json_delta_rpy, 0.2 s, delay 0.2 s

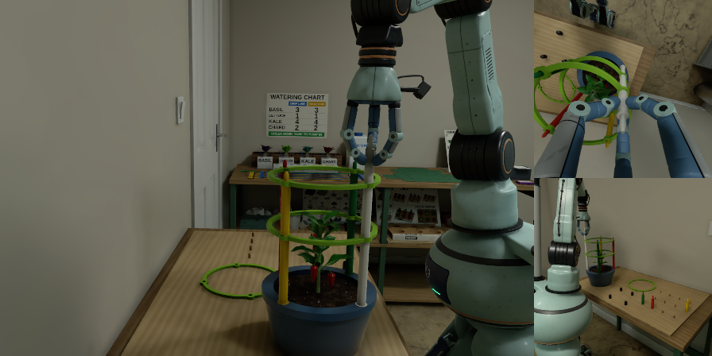R 301 313 1151, 1 0 -100, 25 97 1, 9, tips 0 -13 145, 11 6 145, -11 7 145. Base. Camera 458 1079 1257, 2 -98 -19, -100 -3 2

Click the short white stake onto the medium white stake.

{"arm": {"grip": 0.08, "thumb": {"thumb_x": 0.0, "thumb_y": -12.2, "thumb_z": 5.1}, "index": {"index_x": 15.1, "index_y": 8.1, "index_z": 7.1}, "middle": {"middle_x": -15.1, "middle_y": 9.1, "middle_z": 7.2}}}
